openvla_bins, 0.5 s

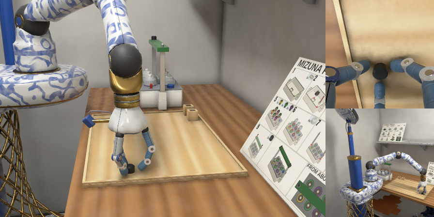R -79 136 849, 2 96 26, 42 -25 87, 37, tips 0 -26 147, 23 14 146, -23 13 147. Base. Camera 394, 0 -96 -28

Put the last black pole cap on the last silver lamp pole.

128 128 128 128 128 128 39 128 134 128 124 126 128 133 125 128 128 128 128
